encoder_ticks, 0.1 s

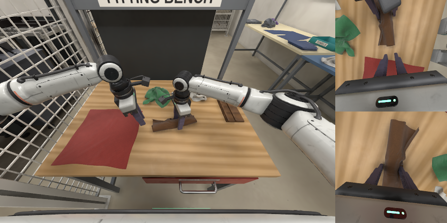R joints 75 17 -84 78 75 -88 -44, 504 -56 874, 0 0 -100, 97 26 0, 60. L joints 81 39 -82 105 86 -84 -11, 458 119 956, 4 -17 -98, -97 -26 0, 25. Torso joints 402. Base. Head 0 49. Camera 148 0 1368, 66 0 -75, 0 -100 0
2896,2236,1090,2939,2905,1046,1551,60,2974,2497,1117,3237,3027,1087,1925,25,402,0,0,2048,2048,2602

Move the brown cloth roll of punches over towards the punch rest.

2896,2236,1089,2939,2905,1046,1551,53,2974,2497,1117,3237,3027,1087,1925,25,402,0,0,2048,2048,2601
